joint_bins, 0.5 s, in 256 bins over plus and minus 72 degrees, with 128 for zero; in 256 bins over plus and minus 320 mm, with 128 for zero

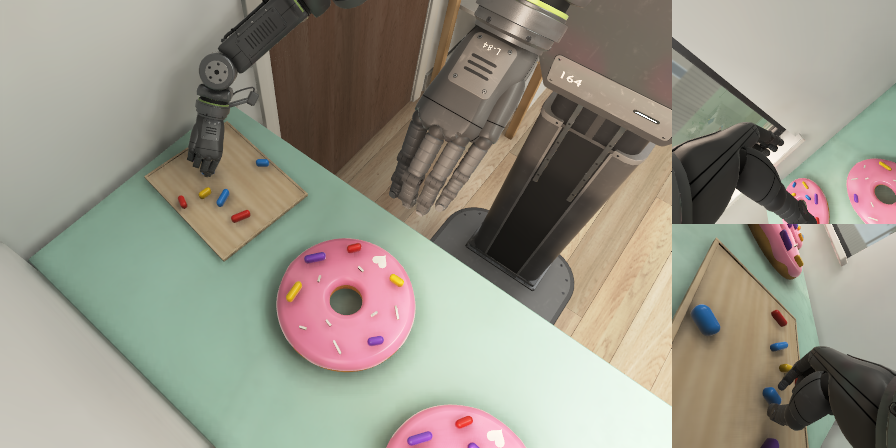R joints 17 69 -37 58 126 -37 -102, 470 -582 828, 26 -27 -93, 72 70 0, 10, tips 12 23 104, 13 55 106, 5 36 62, -8 34 55, -18 32 50. L joints 147 -4 -120 73 120 -69 65, 515 -90 1325, 0 0 -100, -100 0 0, 81, tips 13 10 103, 18 -89 104, 3 -90 105, -11 -90 102, -24 -88 86. Torso joints 784. Base. Camera 783 14 1683, -38 -31 -87, -63 77 1

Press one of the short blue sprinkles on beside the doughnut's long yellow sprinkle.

128 127 128 127 128 128 127 0 128 130 128 128 125 128 128 128 128 128 128 128 128 128 128 128 128 128 128 128 128 128 255 128 128 128 128 128 128 128 128 128 128 128 128 128 128 128 128 128 128 128
